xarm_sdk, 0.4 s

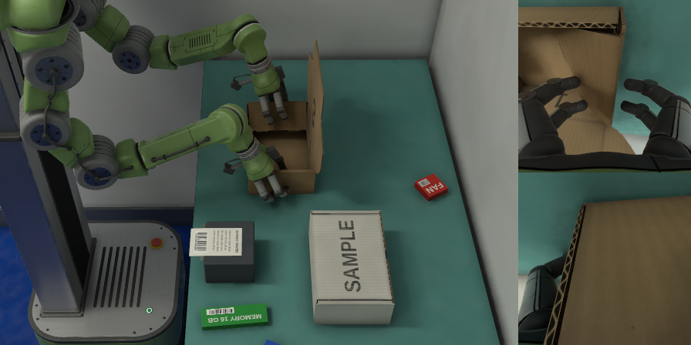R 533 -128 11, 51 -2 -86, 3 100 -1, 19, tips 18 -19 130, 18 16 129, -18 11 129, -18 -17 130. L 535 95 59, 34 -11 -93, 2 99 -11, 56, tips 18 32 131, 18 -39 133, -18 -32 130, -18 32 131. Base. Camera 466 -1310 1355, 1 68 -74, 100 -1 0
right.set_servo_cartesian([533.2, -128.0, 10.6, -179.3, 30.7, 178.8])
right.set_gripper_position(127)
right.move_thumb(18.4, -18.9, 129.5)
right.move_index(18.4, 16.0, 128.7)
right.move_middle(-18.4, 11.2, 129.1)
right.move_ring(-18.4, -17.5, 129.6)
left.set_servo_cartesian([535.2, 94.7, 59.2, -173.0, 20.0, -178.8])
left.set_gripper_position(375)
left.move_thumb(18.3, 32.2, 130.6)
left.move_index(18.4, -39.4, 133.5)
left.move_middle(-18.4, -32.4, 130.5)
left.move_ring(-18.4, 32.0, 130.6)
base.move(0.0, 0.0, 0.0)

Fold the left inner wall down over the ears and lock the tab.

right.set_servo_cartesian([532.3, -127.7, 4.3, -180.0, 31.1, 179.2])
right.set_gripper_position(115)
right.move_thumb(18.4, -15.8, 127.6)
right.move_index(18.4, 17.5, 131.2)
right.move_middle(-18.4, 11.1, 129.0)
right.move_ring(-18.4, -9.5, 125.7)
left.set_servo_cartesian([536.9, 95.5, 54.3, -178.8, 24.0, -180.2])
left.set_gripper_position(261)
left.move_thumb(18.3, 32.3, 130.5)
left.move_index(18.4, -31.2, 130.8)
left.move_middle(-18.4, -32.7, 130.4)
left.move_ring(-18.4, 32.5, 130.3)
base.move(0.0, 0.2, 0.0)
